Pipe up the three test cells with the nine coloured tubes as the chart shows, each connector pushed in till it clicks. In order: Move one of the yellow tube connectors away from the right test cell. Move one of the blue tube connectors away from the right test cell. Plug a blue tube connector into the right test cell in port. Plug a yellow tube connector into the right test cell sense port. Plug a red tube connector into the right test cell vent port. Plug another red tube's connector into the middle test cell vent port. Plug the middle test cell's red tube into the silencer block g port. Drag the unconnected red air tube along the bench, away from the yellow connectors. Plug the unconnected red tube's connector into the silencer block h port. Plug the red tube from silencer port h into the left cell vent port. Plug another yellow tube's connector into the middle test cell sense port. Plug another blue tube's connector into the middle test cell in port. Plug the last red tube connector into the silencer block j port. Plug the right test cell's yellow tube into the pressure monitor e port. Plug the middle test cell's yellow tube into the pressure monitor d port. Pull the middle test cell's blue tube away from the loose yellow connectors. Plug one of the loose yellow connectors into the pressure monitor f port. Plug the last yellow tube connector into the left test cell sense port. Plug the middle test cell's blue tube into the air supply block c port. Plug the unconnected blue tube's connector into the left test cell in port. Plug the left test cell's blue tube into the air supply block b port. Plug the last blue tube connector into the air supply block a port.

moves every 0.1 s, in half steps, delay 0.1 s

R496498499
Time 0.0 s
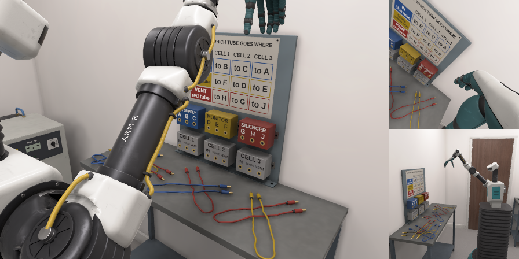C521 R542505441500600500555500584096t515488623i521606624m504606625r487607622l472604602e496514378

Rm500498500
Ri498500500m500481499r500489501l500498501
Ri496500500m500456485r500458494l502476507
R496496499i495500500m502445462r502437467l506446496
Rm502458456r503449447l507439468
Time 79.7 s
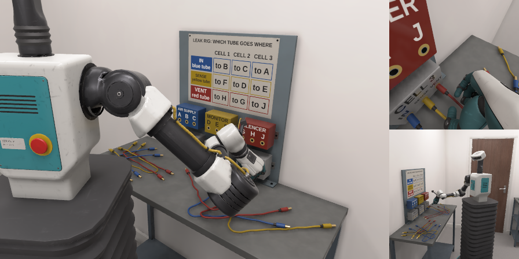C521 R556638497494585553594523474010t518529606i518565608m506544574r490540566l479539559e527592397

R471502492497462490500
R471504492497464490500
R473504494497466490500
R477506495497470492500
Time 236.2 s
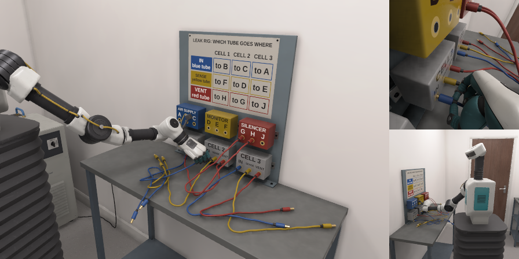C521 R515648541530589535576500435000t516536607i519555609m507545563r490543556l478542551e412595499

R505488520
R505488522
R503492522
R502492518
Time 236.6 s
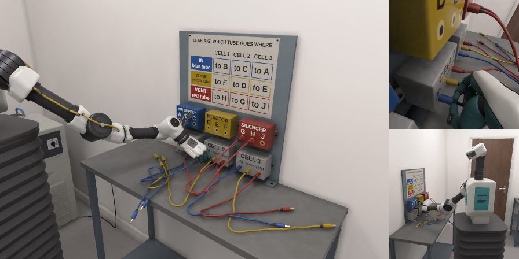C521 R515648542530589535576500435000t516536607i519555609m507545563r490543556l478542551e412593501

hold
R502490516
hold
hold
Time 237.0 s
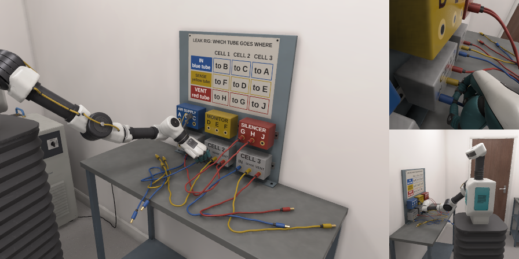C521 R515648542530588535576500435000t516536607i519555609m507545563r490543556l478542551e412593502

hold
R501494508t503509495i502491494m500500501
R498498502t502502499i501498497m500499505r500500503l501498502
Rt501496501i499507499m499499509r500497505l500499504
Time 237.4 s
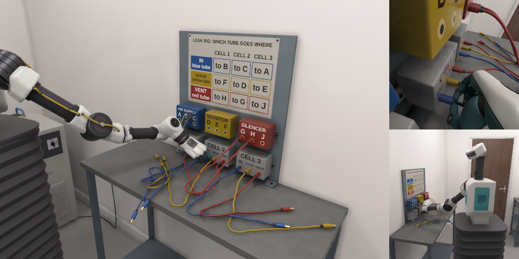C521 R515648542530588536576500436000t517536606i519556608m507545564r490543557l478541551e412594500

Rt501493501i499509500m499501507r500498509l500498505
Rt501492501i499510501m500500504l500499504
Ri499506500m500500502r500500504l500500502
R497496496t500498499m500500502r500500502l501500502
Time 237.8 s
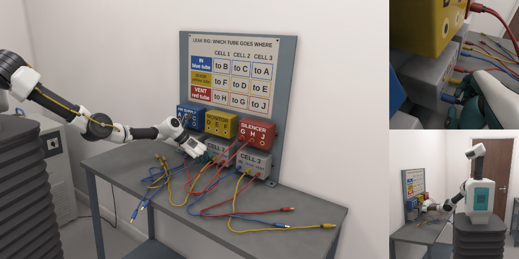C521 R515648543530588536577500436011t518528607i518564607m506544571r490540565l478539557e412594501

Rt500500499m500500503
Rm500500503l500500502
R496482488500502502500m500499503l500500502
R491456479500504502500m500499503
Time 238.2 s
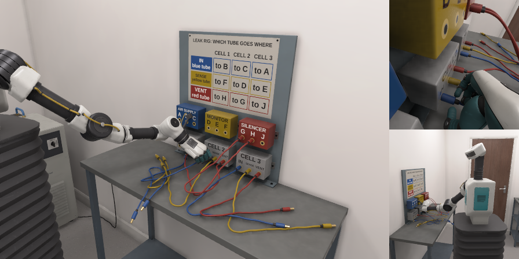C521 R515647543530588536576500435011t518529606i517566607m506544574r490540566l478539559e412594500

R477442467502508502500i500501501m500500501
R459448455505514503500i500499500m500500499
R442464447505516505500
R429476441505518507500
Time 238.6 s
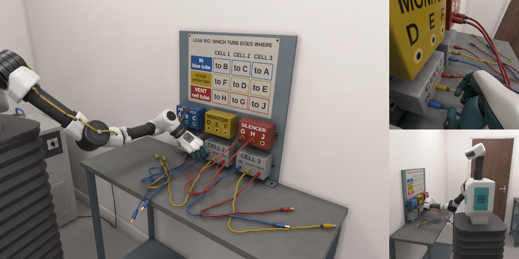C521 R509638534532588536570503429011t518528606i517566608m506543575r490540566l479539560e412598484

R420484436505520507500i500499500
R414486431503520508500
R411486429503520508500
R414486431503520508500
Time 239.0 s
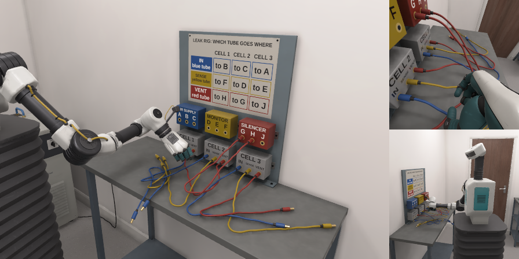C521 R492635521533588534560508420011t518528606i517565608m506543574r490540566l479539560e411598461

R421488440503518508500
R435490453501516506500
R455492470501510506500
R478496487
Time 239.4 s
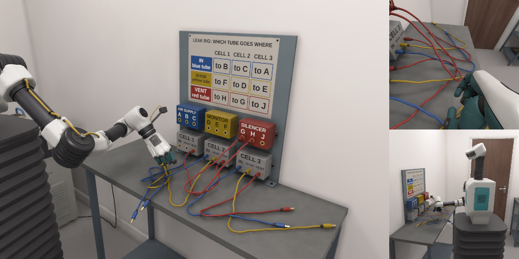C521 R479634511534589532550512414011t518528606i517565608m506543574r490540566l479539560e414587445

hold
hold
hold
hold
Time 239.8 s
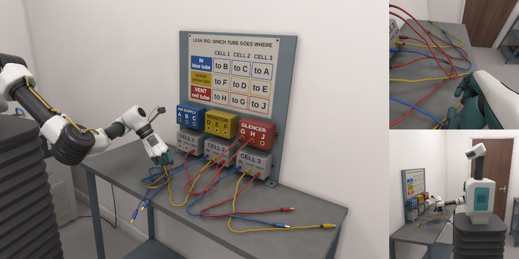C521 R479634510533589532550512414011t518528606i517565608m506543574r490540566l479539560e415586444

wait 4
B500499500
B499497500
R500498502 B498494500
B498490500
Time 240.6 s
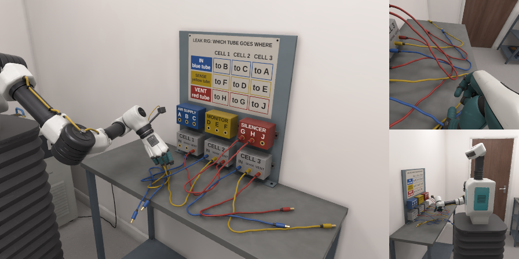C521 R479634510533589532550512414011t518528606i517565608m506543574r490540566l479539560e416586444

B497487500
B496484500
B495480500
B494477500
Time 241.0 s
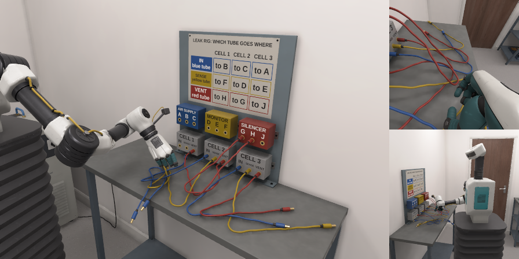C521 R485634506533589532550512414011t518528606i517565608m506543574r490540566l479539560e422586439

B493475501
B492472501
B492469500
B492468500
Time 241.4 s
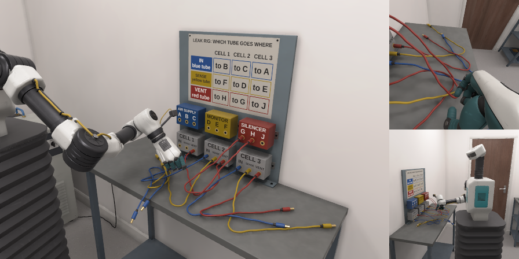C521 R494634499533589532550512414011t518528606i517565608m506543574r490540566l479539560e431586432

B491465500
B490463500
B490462500
B490460501
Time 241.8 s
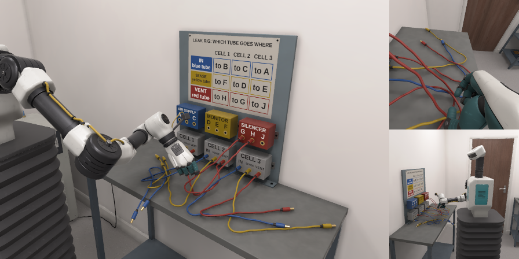C521 R506634489533589532550512414011t518528606i517565608m506543574r490540566l479539560e444586422

B489458501
B489457500
B489457500
B488457500
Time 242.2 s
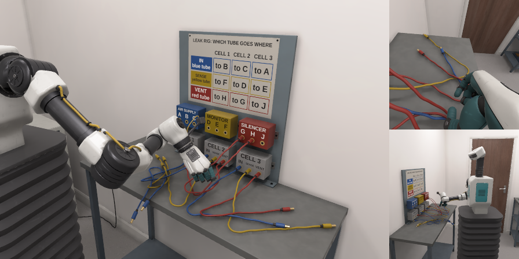C521 R521634477532589532550512414011t518528606i517565608m506543574r490540566l479539560e459586410

B488457501
B489456501
B489457500
B489457500
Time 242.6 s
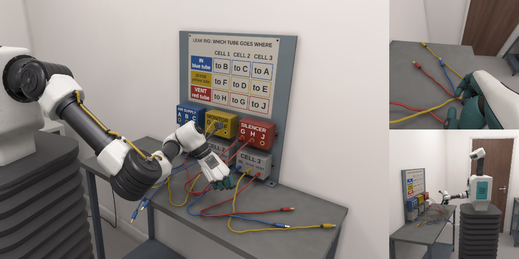C521 R536634465533589532550512415011t518528606i517565608m506543574r490540566l479539560e474586398

B489458500
B489459500
B490461501
B491463501
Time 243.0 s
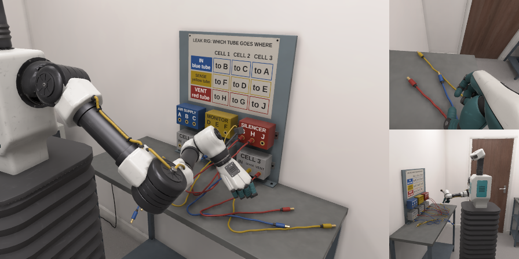C521 R551634453532589532550512415011t518528606i517565608m506543574r490540566l479539560e489586386

B491464500
B491467500
B492469500
B492471500
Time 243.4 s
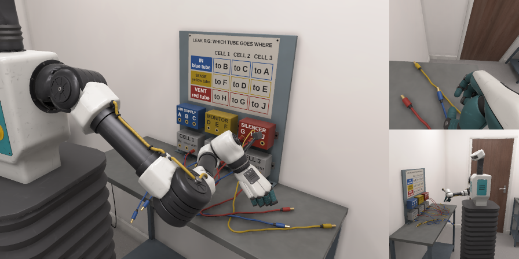C521 R563634444532589532551512415011t518528606i517565608m506543574r490540566l479539560e501586377

B493474500
B494477501
B495479501
B496483500
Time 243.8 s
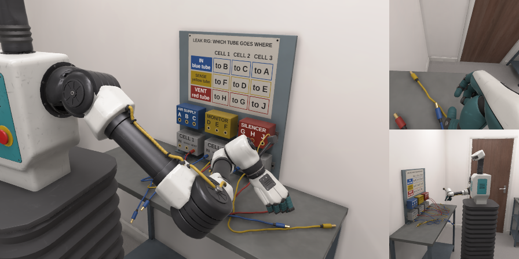C521 R572634437532589532551512415011t518528606i517565608m506543574r490540566l479539560e509586370

B496486500
B497489500
B498493500
B499496500
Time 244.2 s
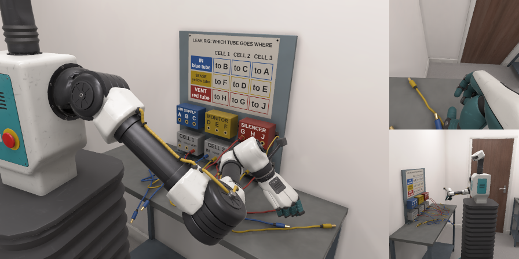C521 R577634433532589532551512415011t518528606i517565608m506543574r490540566l479539560e513586367

hold
hold
hold
hold
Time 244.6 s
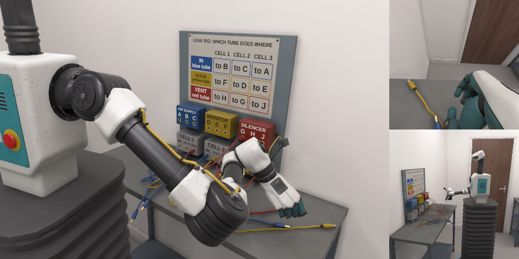C521 R577634433532589532551512415011t518528606i517565608m506543574r490540566l479539560e514586367

hold
R500504516502506500500
R501514536502514502500
R500524559503522504500
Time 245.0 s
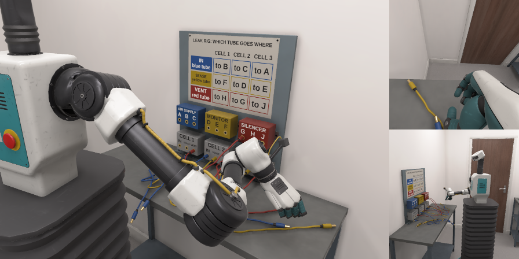C521 R578635435533589532548513413011t518528606i517565608m506543574r490540566l479539560e510594374

R500526573503526504500
R499530583501528504500
R499530583500528502500
R498528575500526502500
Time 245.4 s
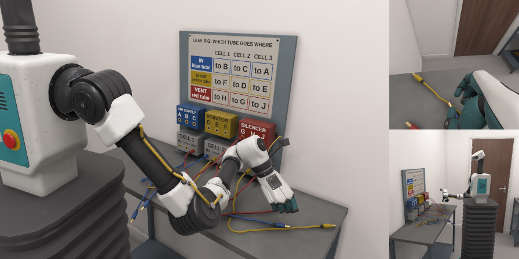C521 R578641449535590527531516406011t518528606i517565608m506543574r490540566l479539560e501606403

R498526561500524502500
R498528541498516502500
R495530525500510500500
R495520509
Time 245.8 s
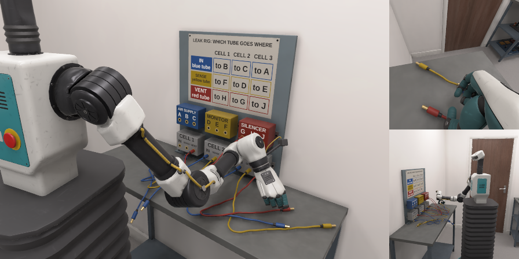C521 R578647461537591521517515403011t518528606i517565608m506543574r490540566l479539560e498605420

hold
R498498498500500500500
hold
hold
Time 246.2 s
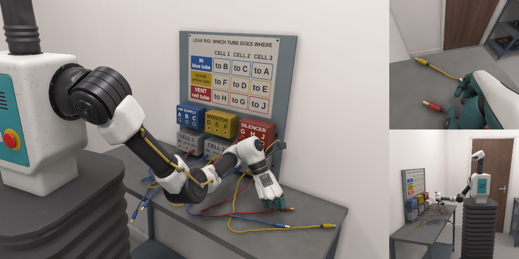C521 R578650461538590521516516403011t518528606i517565608m506543574r490540566l479539560e498605421

R509508509500502500500
R521520517500504502500
R523528521
R515530518500502502500
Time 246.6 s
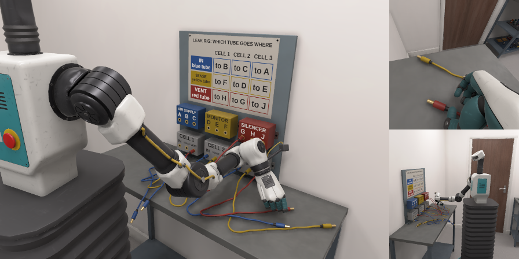C521 R582654464537591520514516402011t518528606i517565608m506543574r490540566l479539560e499602427

R506532513
R499530508
R496518503500500500500
R496506499
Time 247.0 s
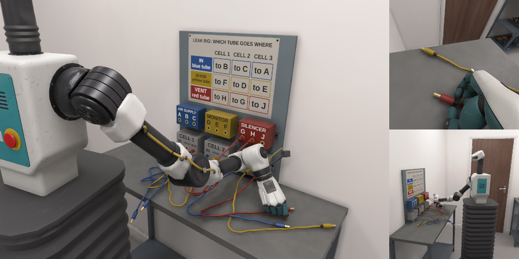C521 R583660466536591520514516402010t518528606i518565607m506543574r490540566l479539560e499599433

hold
hold
Rt500505500i500496501
hold
hold
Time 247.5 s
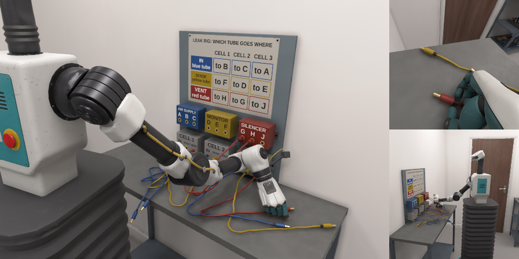C521 R583660466536591519514515402007t518531606i518563607m506543574r490540566l479539560e499599433

Rt500502500i501496501
Rt500502500i501496501
Ri501496500
Rt500500499i500499499r500500499
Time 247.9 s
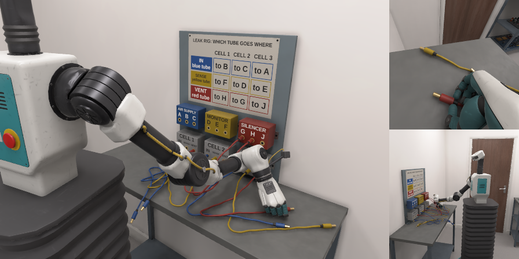C521 R583660466536591519514515402002t518534607i519558608m506543574r490540566l479539560e499599433

Rt500503497i500497498m500500497r500500497l500500498
Rt501507496i501494497
Rt501508496i501494497m500500497r500500497l501500497
Rt501509496i501492496m500500497r500500497
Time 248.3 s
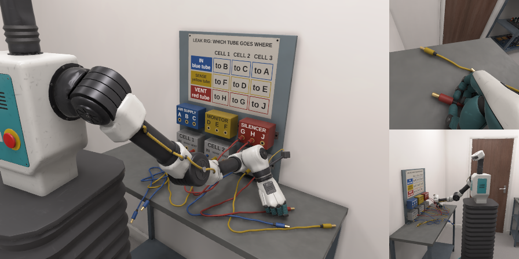C521 R583660466536591519514515402001t518534606i519558607m506543572r490540564l478539558e499599433

Ri501491496m500500497r500500497l501501498
Rt501509496m500500497r500500497l501501498
Rm500500497r500500497l500500498
Rm500500497l500500498
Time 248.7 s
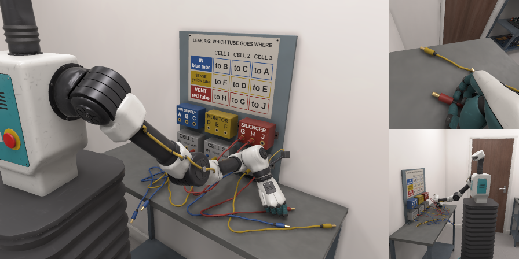C521 R583660466536591519514515402001t518534606i518557608m506543568r490540560l479540555e499599433

Rm500500497r500501497l500500498
R496498501
R496494499m500501498l500501498
R496488499
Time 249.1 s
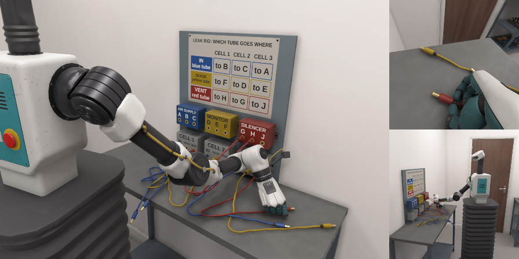C521 R583660466536591519514515402001t518534606i518557608m506543565r490541558l479540553e499599433

R497480496t501508496i502493496m500501498r499501499
R499480496t501505498i501496498m500501498l500501499
Rt500504498m500501499r500501499
hold
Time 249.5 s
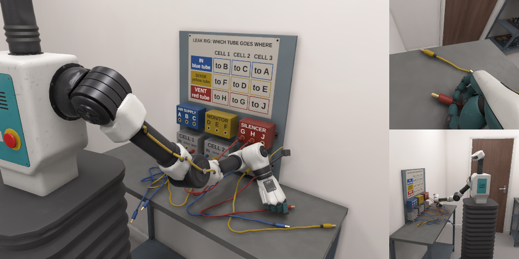C521 R583658466536591520514516402002t518534606i519557608m506545563r490542557l478542551e499600431

Rm500500501r500501500
hold
hold
hold
R495494497
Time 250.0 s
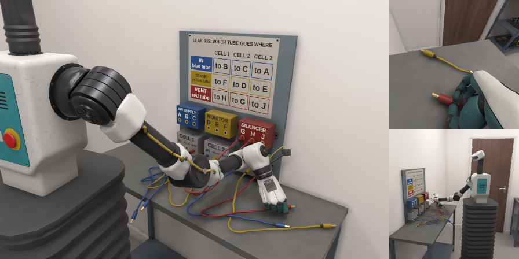C521 R583658466536591520514516402002t518534606i519557608m506545563r490543556l478542551e499600431

hold
hold
hold
R498468498500498500500
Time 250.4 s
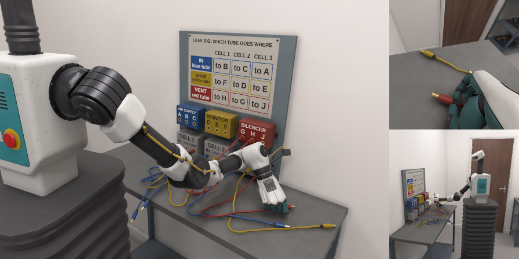C521 R583657465536591520514516402002t518534606i519557608m506545563r490543556l478542551e499600431

R496442499502494500500
R485432508506486497500
R471436520508478497500t501505497i501495497
R458434532510470497500t501506497
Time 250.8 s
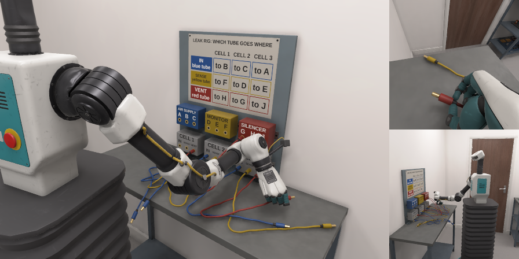C521 R580646467535590526523519404002t518534606i519557608m506545563r490543556l478542551e499603424

R453428539512468498500t501507497i501494496
R449428541512466498500t501508497i501493496m500500499
R449426543514466498500t501509496i501492495r500500499
R447428542514466498500i502491495
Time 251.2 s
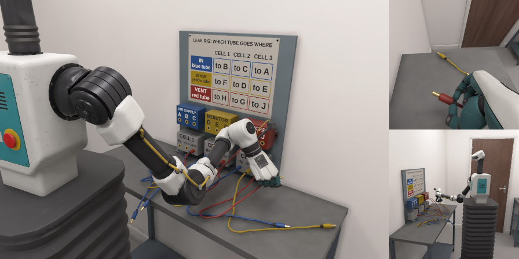C521 R570631476529587541545526414002t518534607i518557608m506545563r490543556l478542551e495607420

R447428540514468496500
R449430537512468496500
R451432537512466496500t501508496i501493496
R457444536512468498500t502509495i501492495
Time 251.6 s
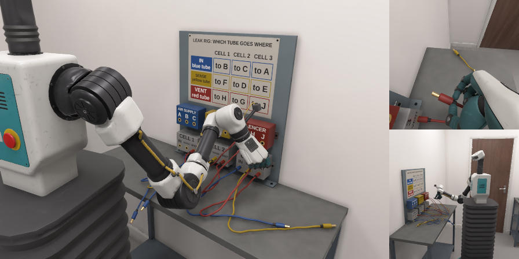C521 R560617485520582554564531430002t518534607i519557608m506545562r490543556l478542551e493609419

R465462535512472498500t501506497i500494497r500501500
R486494530508482499500t501504498i500496498
R503522524
R508524513500498500500m500500501
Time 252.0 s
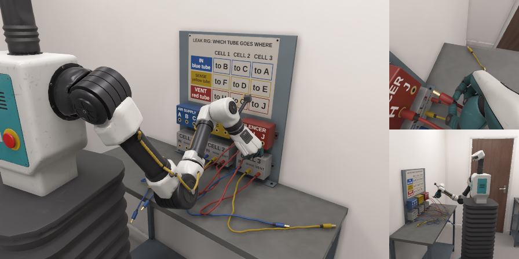C521 R556616491512579561573534441002t518534607i518557608m506545562r490543556l478542551e491609420

hold
hold
hold
hold
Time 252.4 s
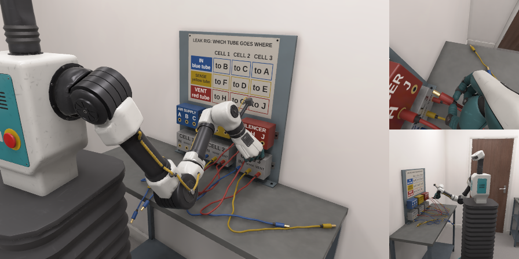C521 R557617492512579561573534441002t518534607i518557608m506545563r490543556l478542551e491609420

R506496515496496503500
R516498530492494503500
R519498536493494505500
R516498530495494505500
